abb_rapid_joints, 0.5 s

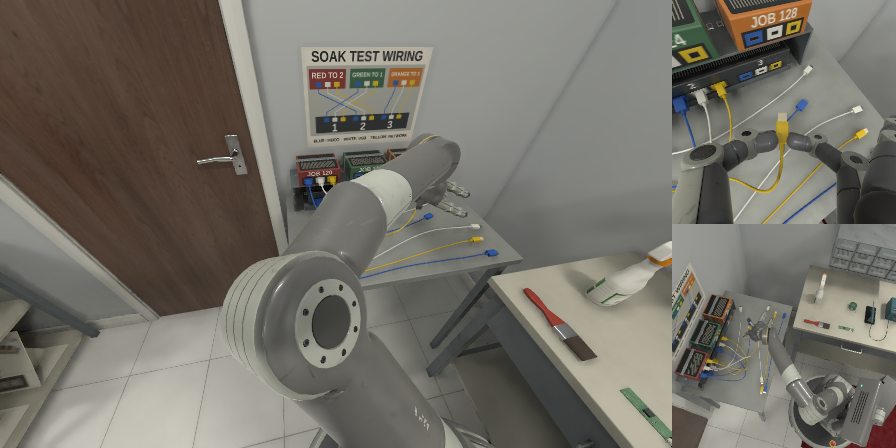R joints -89 40 -103 108 38 53 50, 667 113 144, 63 -10 -77, -6 -99 8, 9, tips 0 -19 158, 30 125 157, 0 13 160, -30 127 155. Torso joints 500. Base. Head 17 41. Camera 37 207 559, 71 20 -67, 28 -96 1
MoveAbsJ [-89.0,40.1,-102.5,107.7,38.2,53.0,50.5], vmax, fine, tool0;
g_MoveTo 9.3;
Set_thumb [0.0,-19.3,157.7];
Set_index [30.3,125.2,156.5];
Set_middle [0.0,13.3,159.8];
Set_ring [-30.3,126.5,155.3];
Set_torso [500.4];
Set_base [0.0,0.0,0.0];
Set_head [16.5,41.3];

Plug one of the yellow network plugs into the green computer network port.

MoveAbsJ [-77.7,33.5,-85.7,97.1,42.2,54.0,36.4], vmax, fine, tool0;
g_MoveTo 0.0;
Set_thumb [0.0,-1.2,146.2];
Set_index [30.3,125.9,155.8];
Set_middle [0.0,-15.4,140.2];
Set_base [0.2,0.0,0.0];
